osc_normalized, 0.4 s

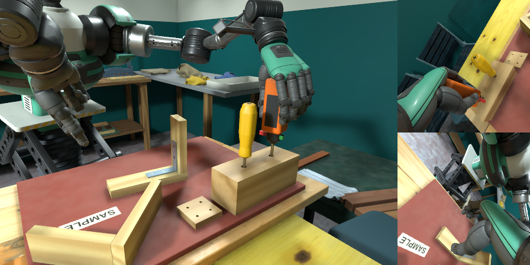R 427 -166 159, 11 35 -93, -95 31 0, 72, tips 15 3 124, 24 90 125, 6 90 125, -10 40 66, -21 39 59. L 693 111 175, 5 8 -100, -72 69 2, 27, tips 37 -31 121, 18 -79 125, 3 -69 125, -13 -68 122, -28 -71 109. Base. Camera 862 -392 312, -55 76 -33, 81 59 0

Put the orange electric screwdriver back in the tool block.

[0.000, 0.000, 0.000, 0.000, 0.000, 0.000, -0.50, 0.000, 0.000, 0.000, 0.000, 0.000, 0.000, 0.000, 0.000, 0.000, 0.000, 0.000, 0.000, 0.000, 0.000, 0.000, 0.000, 0.000, -0.035, 0.001, 0.001, -0.006, 0.74, 0.000, 0.000, 0.000, 0.000, 0.000, 0.000, 0.000, 0.000, 0.000, 0.000, 0.000, 0.000, 0.000, 0.000, 0.000, 0.000, 0.000, 0.000]
